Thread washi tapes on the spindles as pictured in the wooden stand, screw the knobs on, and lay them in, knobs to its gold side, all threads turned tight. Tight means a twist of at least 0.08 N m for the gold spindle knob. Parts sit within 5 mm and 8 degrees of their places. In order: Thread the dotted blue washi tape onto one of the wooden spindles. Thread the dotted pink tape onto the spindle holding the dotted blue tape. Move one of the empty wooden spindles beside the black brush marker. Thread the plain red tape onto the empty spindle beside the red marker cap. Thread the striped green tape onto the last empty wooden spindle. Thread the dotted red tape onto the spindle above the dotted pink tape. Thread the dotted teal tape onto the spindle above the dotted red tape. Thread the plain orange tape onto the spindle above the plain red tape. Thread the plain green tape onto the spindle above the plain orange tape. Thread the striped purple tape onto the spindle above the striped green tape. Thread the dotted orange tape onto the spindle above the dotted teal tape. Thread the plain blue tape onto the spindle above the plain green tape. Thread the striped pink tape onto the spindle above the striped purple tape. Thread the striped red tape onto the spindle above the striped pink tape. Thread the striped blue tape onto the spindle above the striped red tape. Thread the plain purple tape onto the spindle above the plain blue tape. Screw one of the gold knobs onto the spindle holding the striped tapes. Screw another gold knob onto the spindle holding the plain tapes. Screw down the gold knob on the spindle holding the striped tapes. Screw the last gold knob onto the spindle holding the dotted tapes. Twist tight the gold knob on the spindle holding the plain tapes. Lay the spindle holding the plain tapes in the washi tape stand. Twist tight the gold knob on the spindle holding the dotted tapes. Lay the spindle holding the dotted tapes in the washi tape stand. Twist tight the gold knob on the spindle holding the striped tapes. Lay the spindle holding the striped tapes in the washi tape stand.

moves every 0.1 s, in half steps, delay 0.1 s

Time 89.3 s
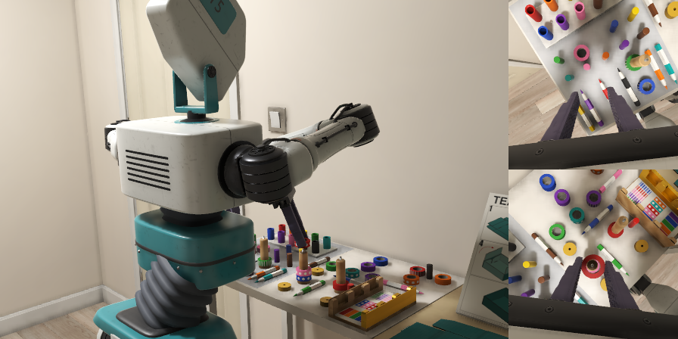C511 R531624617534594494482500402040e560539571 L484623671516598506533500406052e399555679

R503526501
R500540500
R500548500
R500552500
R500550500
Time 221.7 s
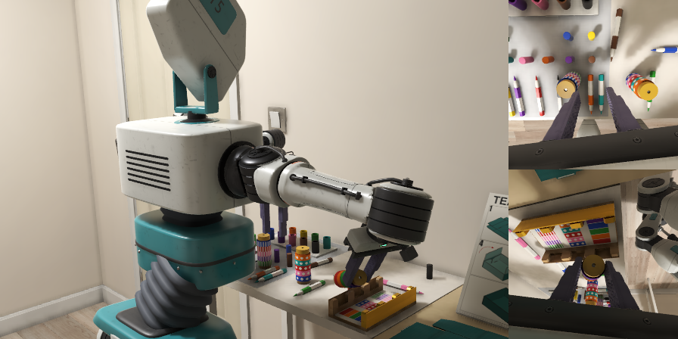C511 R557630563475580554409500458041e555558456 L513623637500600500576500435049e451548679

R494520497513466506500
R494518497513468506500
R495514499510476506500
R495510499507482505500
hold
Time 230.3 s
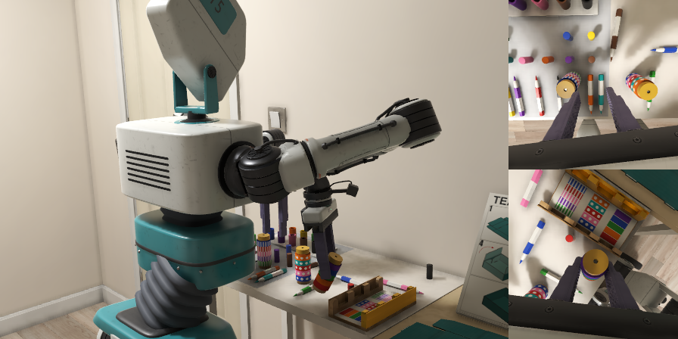C511 R544631577508600497458500409041e581535525 L513623637500600500576500435049e451548679

R511496480514512529500
R511496480516512528500
R512496481518514527500
R512496481518514527500
R512496481519512528500
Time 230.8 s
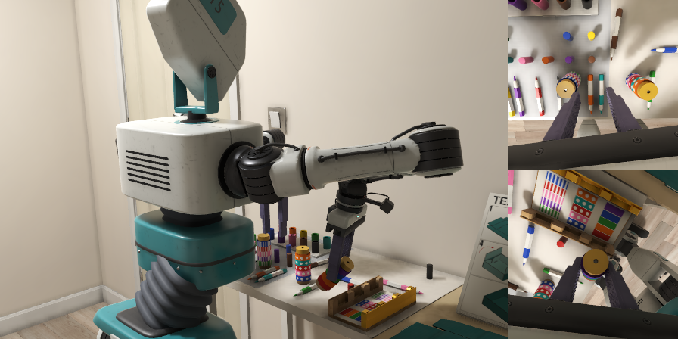C511 R547630571478596515445500416041e578546488 L513623637500600500576500435049e451548679

R513496483519512528500
R513496483520512526500
R514496480520512526500
R514496480521512525500
R515496482521512525500
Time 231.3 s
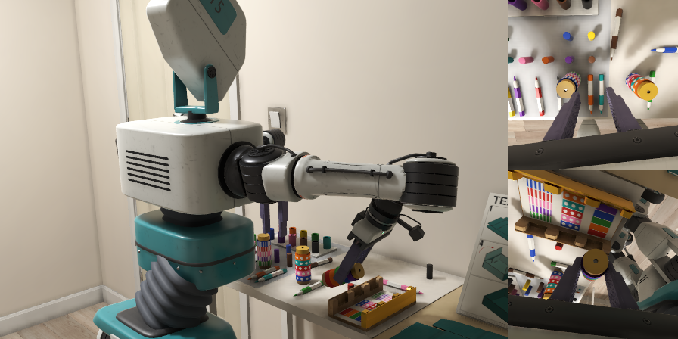C511 R551629566457583536436500424041e568554469 L513623637500600500576500435049e451548679

R516496484523512524500
R516498484523512524500
R513506486522512522500
R510516490521510520500
R508530493511506512500
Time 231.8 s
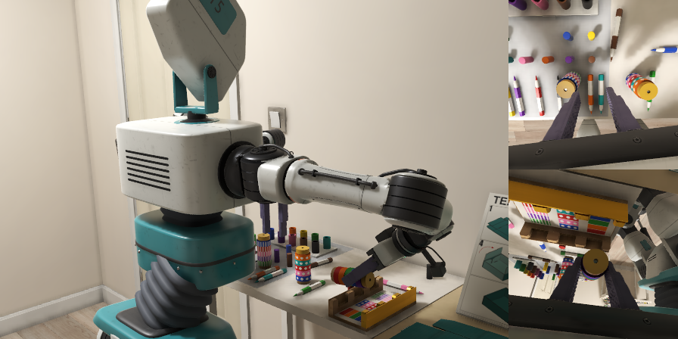C511 R555629562446561558427500432041e561556462 L513623637500600500576500435049e451548679

R503538498
R498526501
hold
hold
hold
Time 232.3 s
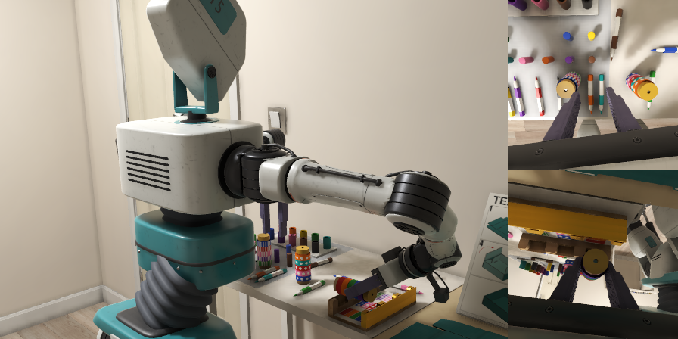C511 R556635561445557561426500433041e563557464 L513623637500600500576500435049e451548679

R506504494502500499500
R508510491
R506518494
R502522499
R500524500
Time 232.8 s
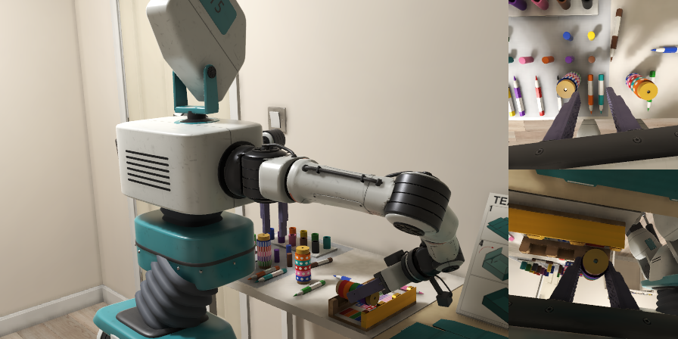C511 R557638560445557561426501433041e564557464 L513623637500600500576500435049e451548679

R499524498
R500520500
R500514500500500500510
R500506500500500500508
hold
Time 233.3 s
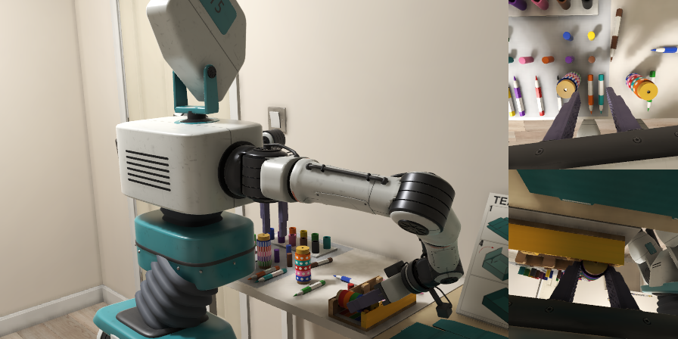C511 R557643560445557561426500433041e566558467 L513623637500600500576500435049e451548679

hold
R500500500
hold
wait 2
R500480500
R500458500500502500500
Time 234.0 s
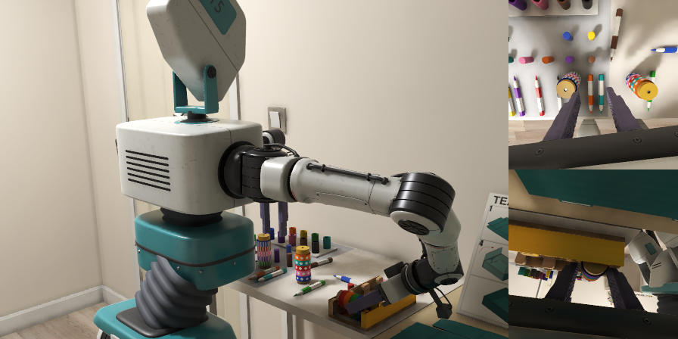C511 R557644560445557561426500433049e566558467 L513623637500600500576500435049e451548679

R500452504495508496500
R504458511489516493500
R504472519484522488500
R503486526481526488500
R504492530481528488500
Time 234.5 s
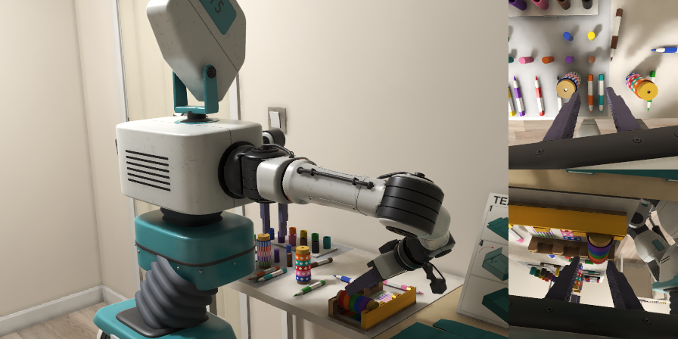C511 R557633562456565562419500442049e559556459 L513623637500600500576500435049e451548679

R504494530480530489500
R503496529479530491500
R503500529479528491500
R504500528477528492500
R503500526478530494500
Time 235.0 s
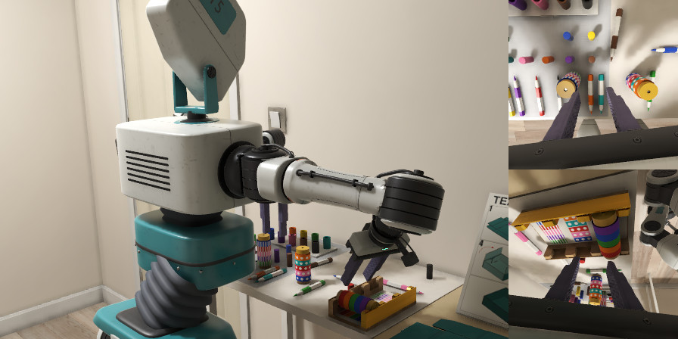C511 R558632571482582555405500468049e564556464 L513623637500600500576500435049e451548679

R502500527478530494500
R502500527477530497500
R502500527476530498500
R502500527476530498500
R501500525477530500500
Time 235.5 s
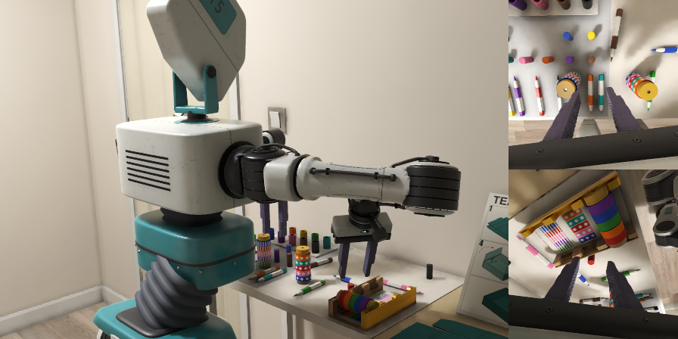C511 R558631579498593538400500495049e577553484 L513623637500600500576500435049e451548679

R498500524478528501500
R496500525479528503500
R496500525477528504509
R495500524475528505500
R494498526478528506500
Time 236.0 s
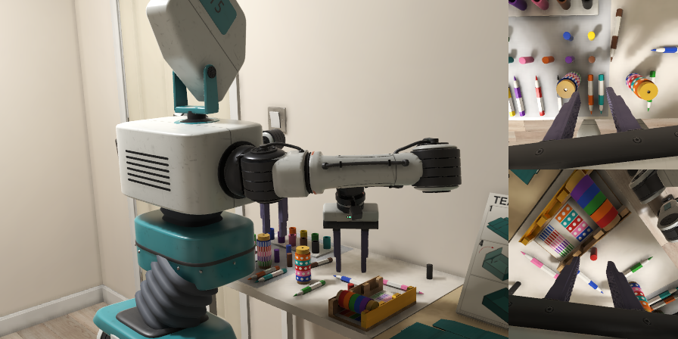C511 R558631586504599515403500522049e584550510 L513623637500600500576500435049e451548679

R494498526479528508500
R493498525479528508500
R492498526478528510500
R492498526479528512500
R492498526481528511500
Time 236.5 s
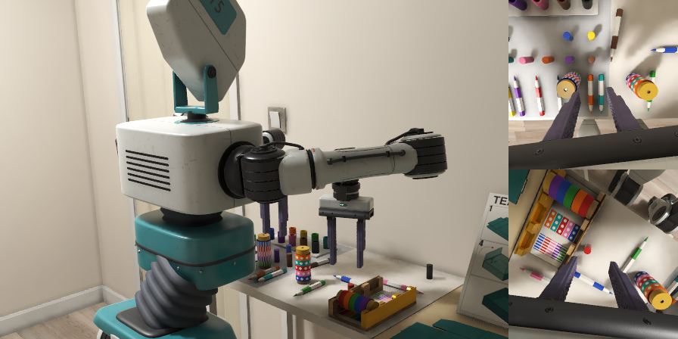C511 R556631593497600494412500548058e583550530 L513623637500600500576500435049e451548679

R490498527481528511500 L502498496
R491498528483528515500 L511490487
R491498528484528516500 L523480475500498500500
R489496529484526516500 L538470457
R489496529484526516500 L550460443
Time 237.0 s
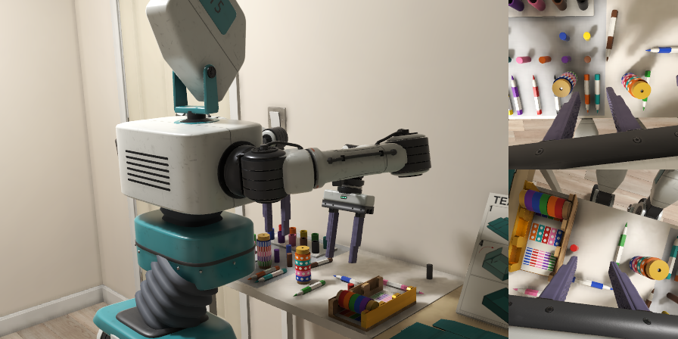C511 R553630601479596479429500570058e579553543 L517620633500600500577500436049e458546676

R489498529487528517500 L556458437
R488496530487528517500 L554462438
R488496530488528519500 L544478452
R487496533489528520500 L530496469
R487498533489528520500 L514502485
